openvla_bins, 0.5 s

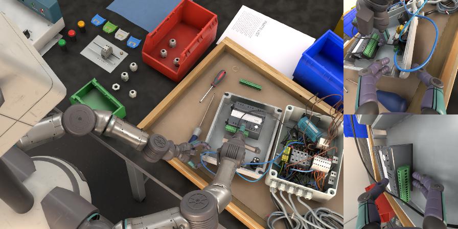R 214 53 1385, 29 -33 90, -21 89 40, 38, tips 0 -25 96, 8 24 97, -8 24 97. L 100 120 1351, 85 15 50, -16 99 -3, 36, tips 0 24 96, 8 -23 97, -8 -23 97. Camera 1334, 1 -46 -89

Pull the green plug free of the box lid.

128 128 128 128 128 128 117 128 128 128 128 128 128 128 128 128 128 128 128 128 128 128 58 128 122 128 128 134 128 128 133 128
